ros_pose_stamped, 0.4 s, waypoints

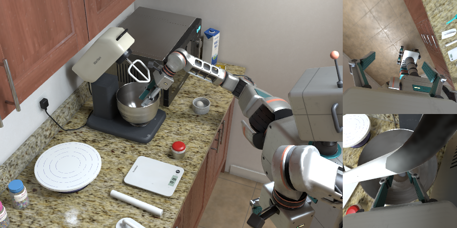R 364 -795 1065, 61 -13 -78, -18 -98 2, 46. L 450 289 1444, 0 0 -100, 0 -100 0, 144. Camera 876 674 2262, -31 -70 -64, -92 40 2
right_pose: {position: {x: 0.3644, y: -0.7954, z: 1.0651}, orientation: {x: 0.941, y: -0.082, z: 0.326, w: 0.040}}
right_gripper: {position: 0.0456}
left_pose: {position: {x: 0.4503, y: 0.2887, z: 1.4439}, orientation: {x: -1.000, y: 0.000, z: 0.000, w: 0.000}}
left_gripper: {position: 0.1440}

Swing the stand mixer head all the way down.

right_pose: {position: {x: 0.3229, y: -0.7738, z: 1.1439}, orientation: {x: 0.919, y: -0.122, z: 0.370, w: 0.061}}
left_pose: {position: {x: 0.4506, y: 0.2886, z: 1.4438}, orientation: {x: -1.000, y: 0.000, z: 0.000, w: 0.000}}
